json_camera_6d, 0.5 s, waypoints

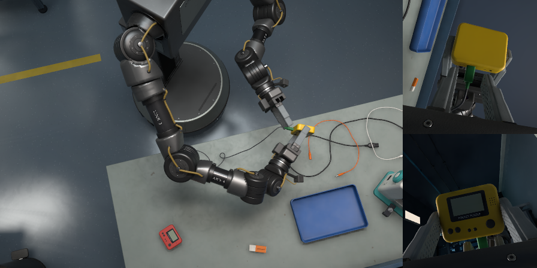R 336 -4 1275, 58 -78 24, -10 22 97, 74. L 290 -34 1285, 50 86 -14, 11 -23 -97, 32. Camera 1436, 0 -22 -98
{"right": {"position": [0.336, -0.004, 1.275], "rotation": [0.808, 0.587, -0.046, -0.105, 0.220, 0.970], "gripper": 0.074}, "left": {"position": [0.290, -0.034, 1.285], "rotation": [0.862, -0.464, 0.206, 0.110, -0.226, -0.968], "gripper": 0.032}}

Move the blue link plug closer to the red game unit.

{"right": {"position": [0.272, 0.036, 1.292], "rotation": [0.871, 0.442, -0.216, -0.020, 0.469, 0.883], "gripper": 0.064}, "left": {"position": [0.263, -0.151, 1.292], "rotation": [0.862, -0.464, 0.205, 0.109, -0.225, -0.968], "gripper": 0.032}}
